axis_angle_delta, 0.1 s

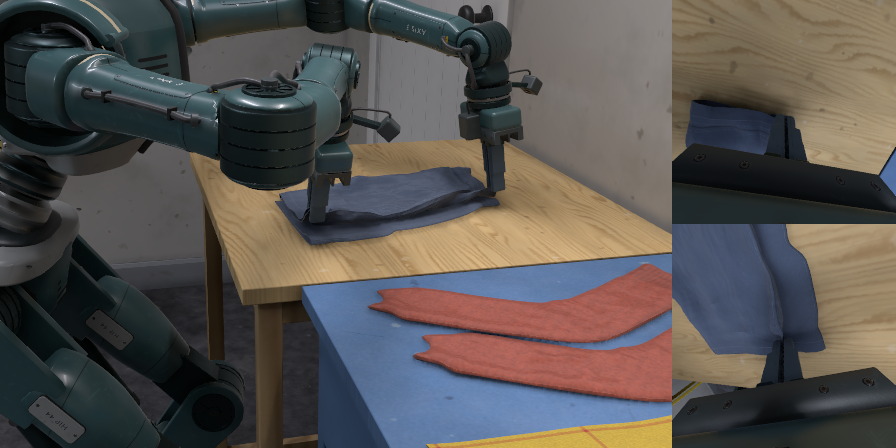R 342 -63 833, -8 25 -97, 30 -92 -26, 3. L 613 76 837, 16 -1 -99, 29 -96 6, 2. Base. Camera 357 -1168 1212, 1 94 -34, 100 0 2

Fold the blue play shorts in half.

right position: 0.0 0.0 0.0; rotation: 0.25 -0.97 0.01 0.2; gripper: 0.3
left position: 0.0 0.0 0.0; rotation: 0.40 -0.73 0.56 0.1; gripper: 0.0
base: 0.0 0.0 0.0
